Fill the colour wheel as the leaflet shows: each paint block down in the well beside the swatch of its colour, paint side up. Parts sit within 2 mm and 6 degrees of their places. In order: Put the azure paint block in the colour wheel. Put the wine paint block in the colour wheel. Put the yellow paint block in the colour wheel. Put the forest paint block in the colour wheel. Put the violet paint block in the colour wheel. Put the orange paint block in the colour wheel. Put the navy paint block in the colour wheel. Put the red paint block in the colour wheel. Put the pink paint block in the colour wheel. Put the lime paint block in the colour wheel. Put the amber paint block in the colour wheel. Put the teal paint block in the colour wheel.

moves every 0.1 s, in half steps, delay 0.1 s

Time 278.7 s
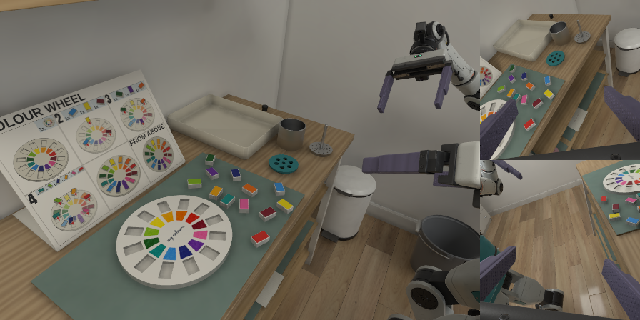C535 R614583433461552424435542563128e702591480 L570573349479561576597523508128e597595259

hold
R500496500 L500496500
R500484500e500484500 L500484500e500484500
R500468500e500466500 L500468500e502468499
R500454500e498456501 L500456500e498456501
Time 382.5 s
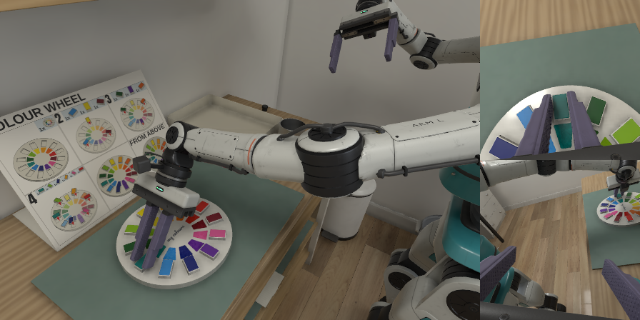C535 R578559443473552419426542552128e658566503 L455634346469581451415500553023e533558335

L500502500500500500510
hold
hold
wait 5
L500482500
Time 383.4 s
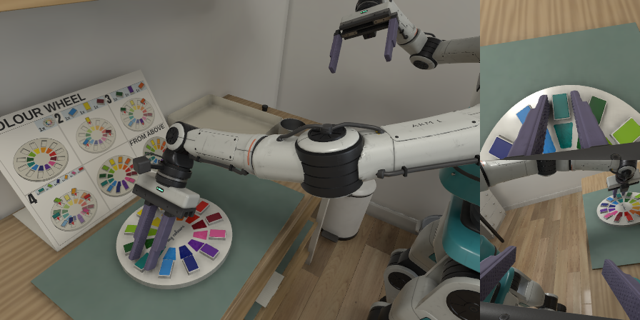C535 R578559443473552419426542552128e658566503 L455634346469581451415500553033e533558335

L502464500
L508454499500502500500
L516452499500508500500
L532444497500516500500e501466433
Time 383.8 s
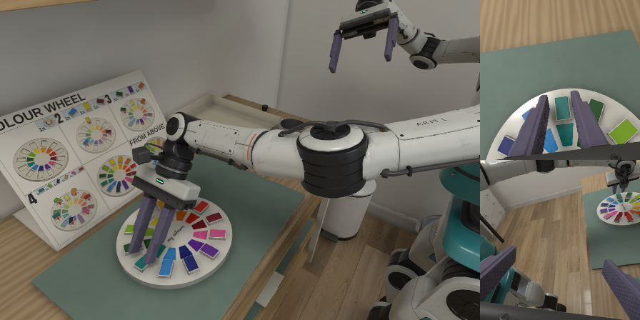C535 R578559443473552419426542552128e658566503 L456628346468581451416500554033e532555331

L550438496500522498500e509462418
L564438496500528498500e518466410
L570444497500530498500
L572448497500532498500
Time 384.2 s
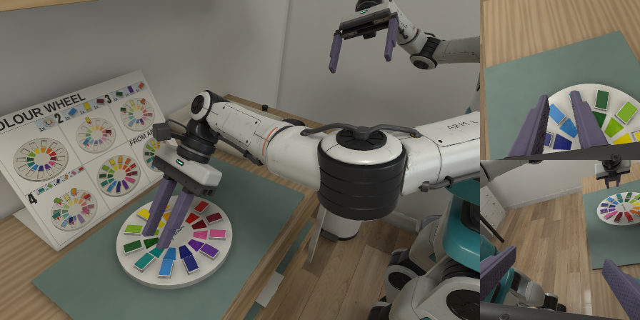C535 R578559443473552419426543552128e658566503 L466614345460581457426499568033e535547313

L570450497500532498500
L558460497498524498500
L540470500500516498500
L520486501500510498500
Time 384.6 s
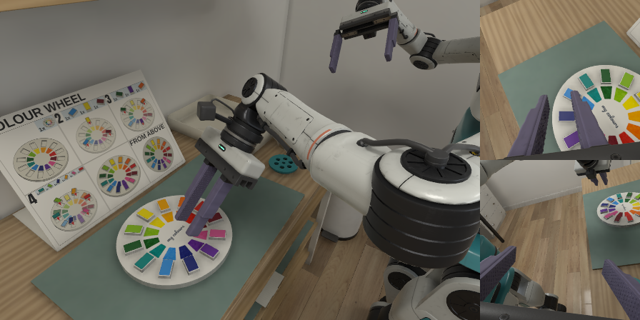C535 R578559443473552419426542552128e658566503 L481604345451581467443500582033e541543298

hold
hold
L500500500
hold
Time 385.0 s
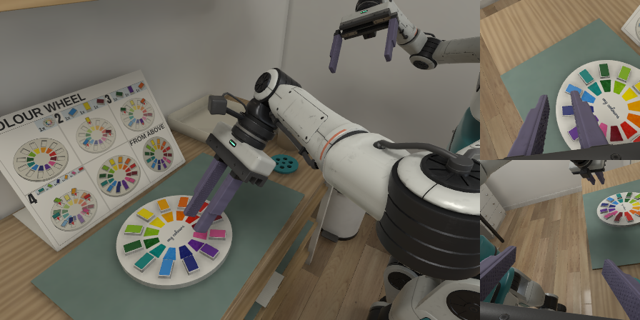C535 R578559443473552419426542552128e658566503 L483602345450581469447500585033e543542295

hold
hold
hold
hold
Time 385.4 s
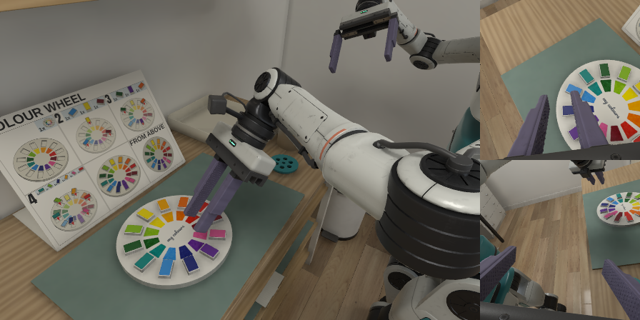C535 R578559443473552419426542552128e658566503 L483602345451581469447500585033e543542295

hold
hold
hold
hold
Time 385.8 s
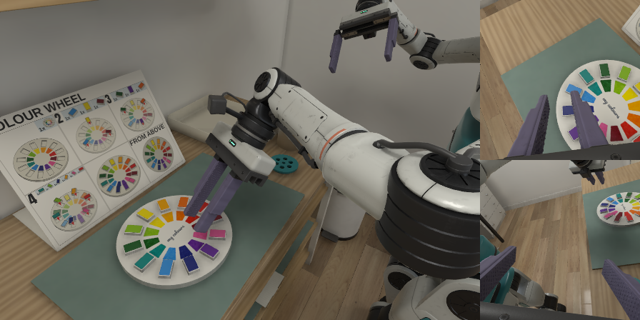C535 R578559443473552419426542552128e658566504 L483602345451581469447500585033e543542295

done
